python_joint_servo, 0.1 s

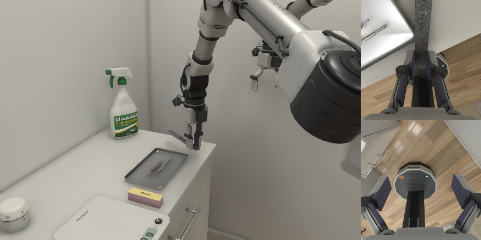R joints 125 -17 68 11 -56 8, 661 -97 199, 0 0 -100, 0 -100 0, 96. L joints 118 -4 88 5 -30 12, 605 216 61, 0 -1 -100, 22 -98 1, 19. Torso joints 676. Camera -212 604 511, 85 -36 -38, -38 -93 1
right.servo_j([2.181, -0.293, 1.187, 0.200, -0.981, 0.131])
right.gripper.move(0.096)
left.servo_j([2.060, -0.073, 1.533, 0.090, -0.517, 0.207])
left.gripper.move(0.019)
torso.move(0.676)

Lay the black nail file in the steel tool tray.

right.servo_j([2.182, -0.294, 1.189, 0.199, -0.980, 0.132])
left.servo_j([2.097, 0.039, 1.646, -0.035, -0.449, -0.095])
left.gripper.move(0.015)
